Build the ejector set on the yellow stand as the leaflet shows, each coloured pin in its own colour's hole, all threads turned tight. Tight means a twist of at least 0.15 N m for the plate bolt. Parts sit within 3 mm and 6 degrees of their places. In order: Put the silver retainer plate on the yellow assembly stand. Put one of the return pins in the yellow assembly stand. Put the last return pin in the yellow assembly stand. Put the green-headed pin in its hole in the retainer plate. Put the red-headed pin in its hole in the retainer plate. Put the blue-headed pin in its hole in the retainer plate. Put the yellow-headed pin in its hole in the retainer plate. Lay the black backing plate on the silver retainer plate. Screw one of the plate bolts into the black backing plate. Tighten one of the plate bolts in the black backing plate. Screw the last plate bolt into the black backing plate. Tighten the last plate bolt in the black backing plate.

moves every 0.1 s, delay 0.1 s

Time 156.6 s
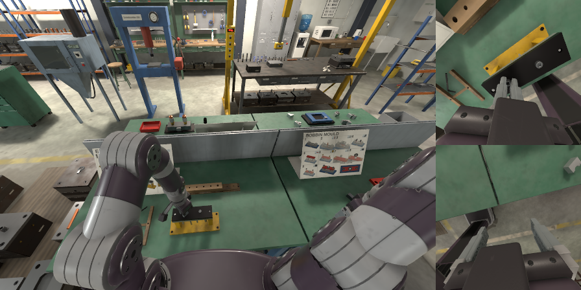C544 R623651305499600499600501502094e580546280 L461678325500600500568499427011e458555302

L499500499500557501500
L499500499500558501500
L499500499501559500500
L499500499501559500500
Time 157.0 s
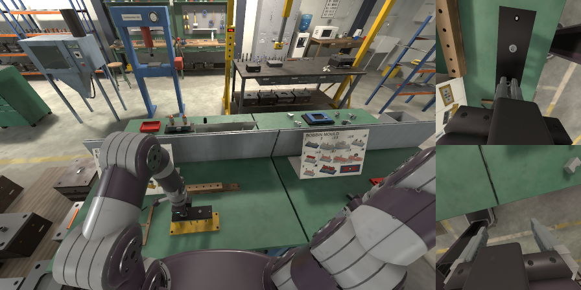C544 R623651305499600499600501502094e580546280 L461678324500600500492500400011e458555302

L499500499500559501500
L500500499500546501500
L500500499500524500500
hold
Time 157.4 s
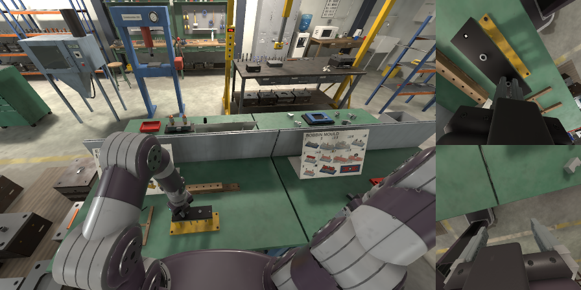C544 R623651305499600499600501502094e580546280 L461678324500600500428499431012e459555302

hold
hold
L499499500501499499514
hold
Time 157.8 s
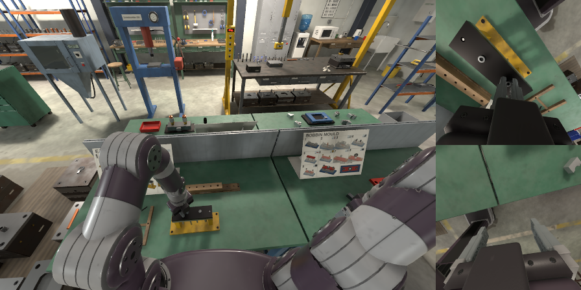C544 R623651305499600499600501502094e580546280 L461678324500600500426499433012e459555302

hold
L499500499500500500500
L499496499
L499488499
